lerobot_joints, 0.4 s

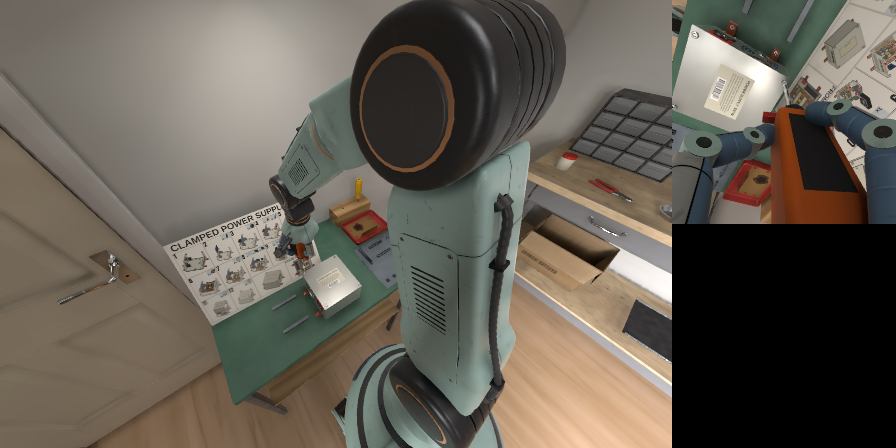R joints -4 11 122 -5 36 8, 420 17 235, 11 -4 -99, 99 0 11, 34, tips 0 -15 144, 35 8 145, -16 18 146. Torso joints 317. Base. Camera 36 165 769, 56 -39 -73, -57 -82 0
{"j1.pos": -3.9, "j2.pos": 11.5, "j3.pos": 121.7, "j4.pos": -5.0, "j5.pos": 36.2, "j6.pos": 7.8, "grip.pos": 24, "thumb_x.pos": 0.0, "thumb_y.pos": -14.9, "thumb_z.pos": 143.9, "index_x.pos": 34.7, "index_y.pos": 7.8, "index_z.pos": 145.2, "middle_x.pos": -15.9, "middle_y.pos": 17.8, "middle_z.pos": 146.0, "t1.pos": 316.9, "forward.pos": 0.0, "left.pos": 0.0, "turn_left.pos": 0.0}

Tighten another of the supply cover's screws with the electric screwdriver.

{"j1.pos": -3.8, "j2.pos": 11.3, "j3.pos": 122.4, "j4.pos": -5.0, "j5.pos": 35.1, "j6.pos": 7.7, "grip.pos": 13, "thumb_x.pos": 0.0, "thumb_y.pos": 10.0, "thumb_z.pos": 127.8, "index_x.pos": -7.4, "index_y.pos": -7.9, "index_z.pos": 122.5, "middle_x.pos": 18.7, "middle_y.pos": -5.4, "middle_z.pos": 118.7, "t1.pos": 317.0, "forward.pos": -0.1, "left.pos": 0.0, "turn_left.pos": 0.0}
